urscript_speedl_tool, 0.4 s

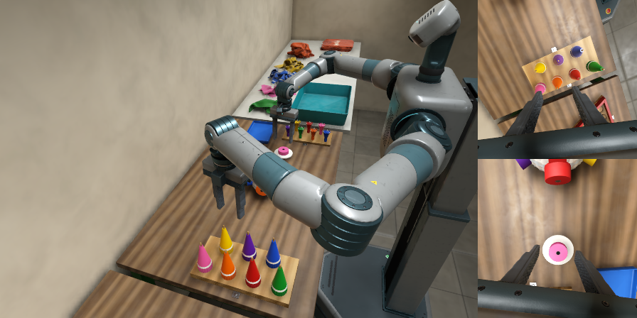R 180 809 1267, 0 100 -1, -86 0 52, 74. L -58 621 607, 0 100 0, 82 0 -58, 62. Base. Camera 930, -3 59 81, 100 5 0

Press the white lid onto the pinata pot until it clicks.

speedl(in_tool([-0.034, 0.001, 0.027, 0.00, 0.01, -0.21]), a=5) # right
rq_move(108) # right
speedl(in_tool([0.001, 0.000, -0.001, 0.00, 0.00, 0.00]), a=5) # left
rq_move(132) # left
set_base([0.000, 0.000, 0.000])
